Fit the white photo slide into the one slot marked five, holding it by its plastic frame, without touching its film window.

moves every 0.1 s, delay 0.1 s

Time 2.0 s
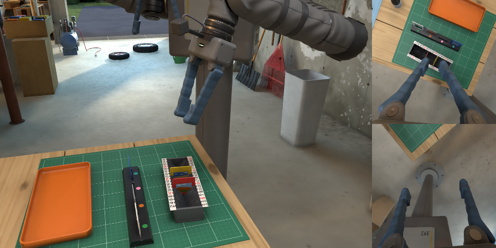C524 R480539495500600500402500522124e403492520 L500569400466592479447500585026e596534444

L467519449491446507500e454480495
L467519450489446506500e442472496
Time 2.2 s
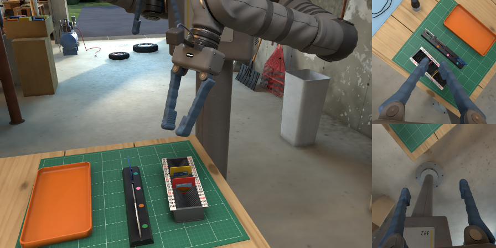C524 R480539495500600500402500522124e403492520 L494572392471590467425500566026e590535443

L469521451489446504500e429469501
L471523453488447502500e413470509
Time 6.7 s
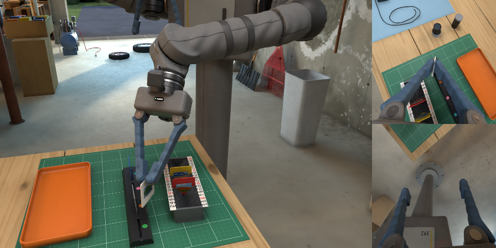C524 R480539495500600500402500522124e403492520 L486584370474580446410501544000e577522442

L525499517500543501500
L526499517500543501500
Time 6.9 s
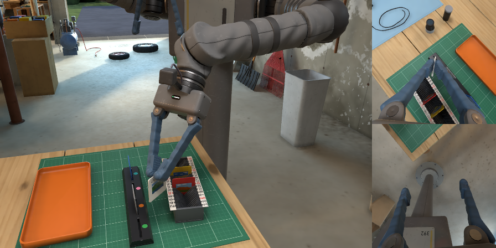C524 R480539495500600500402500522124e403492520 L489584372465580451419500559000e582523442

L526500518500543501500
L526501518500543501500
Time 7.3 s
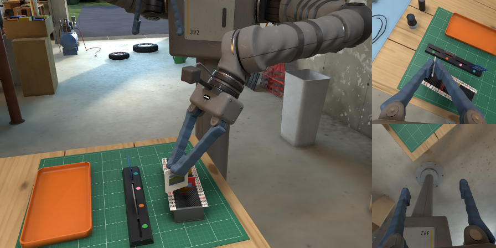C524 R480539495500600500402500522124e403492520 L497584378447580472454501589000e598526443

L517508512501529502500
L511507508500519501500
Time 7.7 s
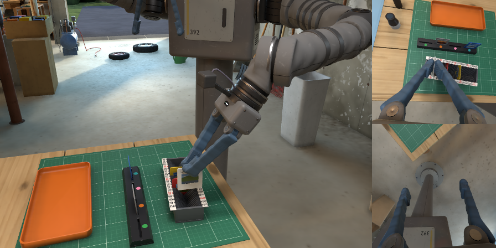C524 R480539495500600500402500522124e403492520 L502586381440580490483500599000e602529444

hold
hold
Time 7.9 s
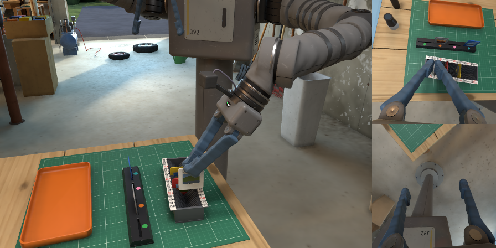C524 R480539495500600500402500522124e403492520 L503587381440580491485500599000e602530444

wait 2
L499502500
L498504500
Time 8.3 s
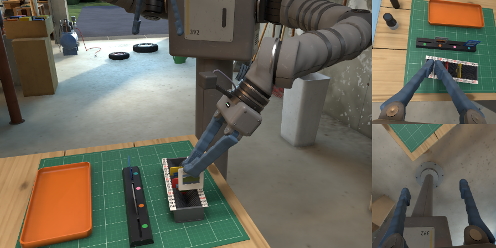C524 R480539495500600500402500522124e403492520 L503587381440580491485500599000e602530444

L497506500500501500500
L496507500
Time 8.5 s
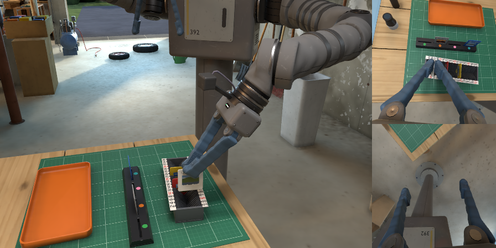C524 R480539495500600500402500522124e403492520 L502587381440580491485500599000e602530444

L496507500
L497507500
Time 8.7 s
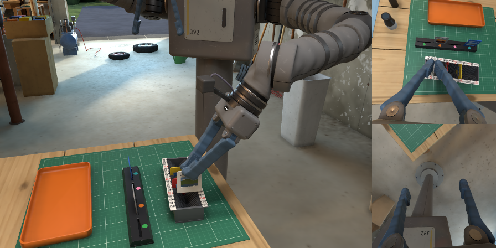C524 R480539495500600500402500522124e403492520 L502589381440580492486500599000e601531444

L498507500
L498507500
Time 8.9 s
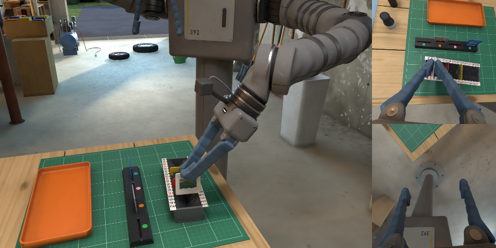C524 R480539495500600500402500522124e403492520 L501590381440580492486500599000e600531444

L499507500
L499507500
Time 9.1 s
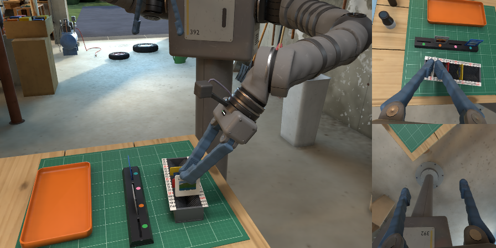C524 R480539495500600500402500522124e403492520 L501591381440580492486500599000e600532444

L500508500
L500508500
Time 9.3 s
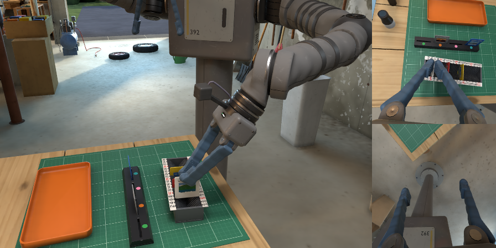C524 R480539495500600500402500522124e403492520 L501592381440580492486500599000e600532444

L500508500
L500508500
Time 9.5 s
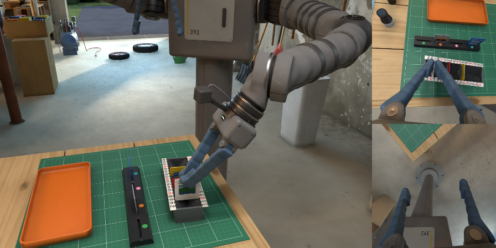C524 R480539495500600500402500522124e403492520 L501593381440580492486500599000e600533444

L500508500
L500507500
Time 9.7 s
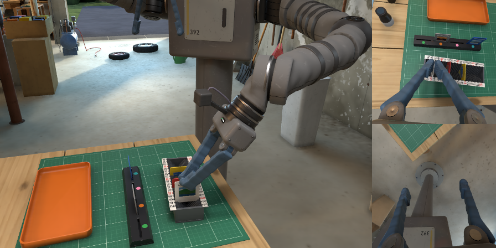C524 R480539495500600500402500522124e403492520 L501595381440580492486500599000e599534444

L500507500
L500507500
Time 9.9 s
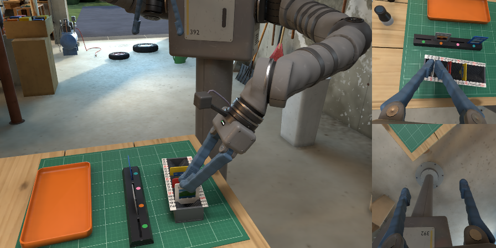C524 R480539495500600500402500522124e403492520 L501596381440580492486500599000e599534444

L500508500
L500508500
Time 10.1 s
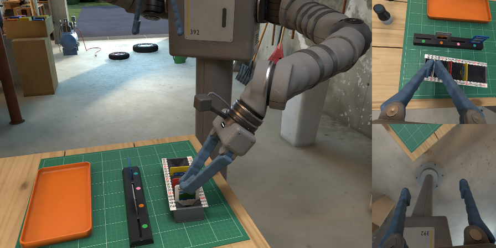C524 R480539495500600500402500522124e403492520 L501597381440580492486500599000e599535445

L500508500
L500508500
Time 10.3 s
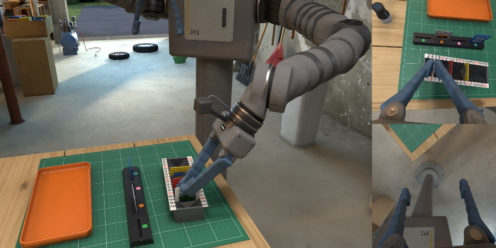C524 R480539495500600500402500522124e403492520 L501599381440580492486500599000e599536445

L500507500
L500506500
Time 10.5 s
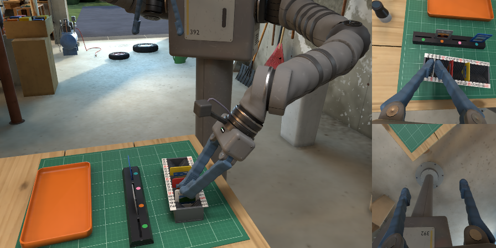C524 R480539495500600500402500522124e403492520 L501600381440580492486500599000e599536445

L500505500
L500504500
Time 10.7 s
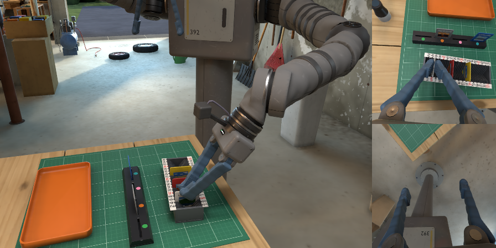C524 R480539495500600500402500522124e403492520 L501601381440580492486500599000e599537445

L500504500
hold
L500500500
hold
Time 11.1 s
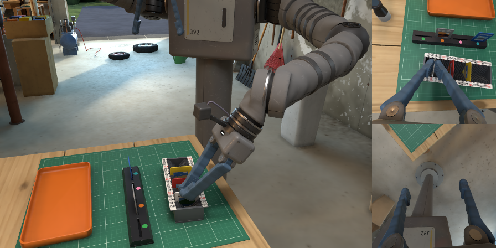C524 R480539495500600500402500522124e403492520 L501601381440580492486500599000e599537445

hold
hold
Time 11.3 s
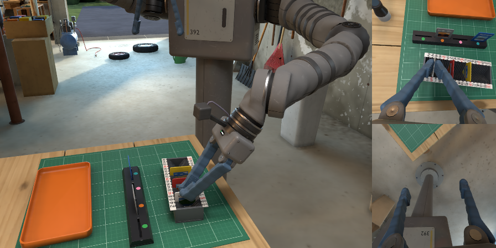C524 R480539495500600500402500522124e403492520 L501601381440580492486500599000e599537445

hold
hold
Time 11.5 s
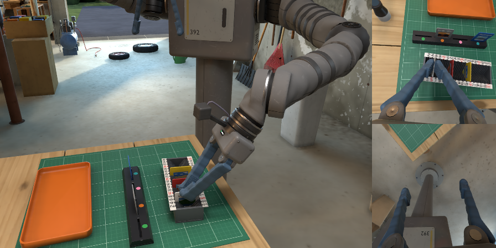C524 R480539495500600500402500522124e403492520 L501601381440580492486500599000e599537445

L500500500500501500510
hold
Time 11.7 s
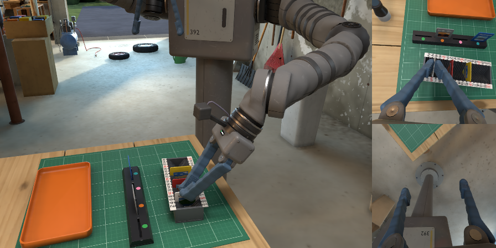C524 R480539495500600500402500522124e403492520 L501601381440580492486500599000e599537445

hold
hold
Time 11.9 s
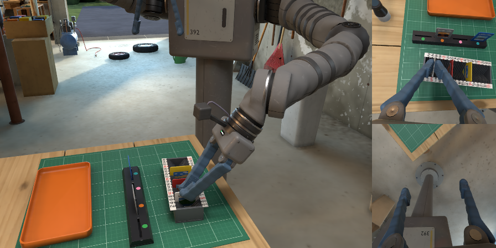C524 R480539495500600500402500522124e403492520 L501601381440580492487500599000e598537445

hold
hold
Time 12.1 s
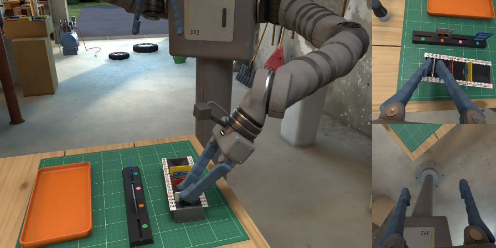C524 R480539495500600500402500522124e403492520 L501601381440580492487500599016e598537445

L500498500
L500492500
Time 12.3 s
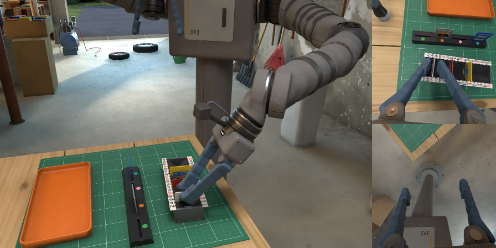C524 R480539495500600500402500522124e403492520 L501601381440580492487500599016e598537445

L500482500500500500540
L501469501500500500540
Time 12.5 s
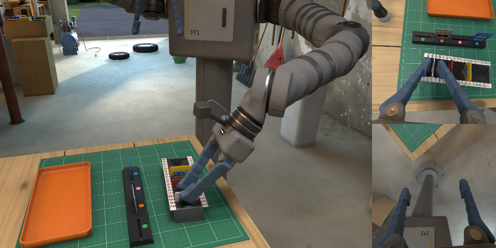C524 R480539495500600500402500522124e403492520 L501599381440580492487500599016e599536445

L502457504500500500540
L506450512500500500540
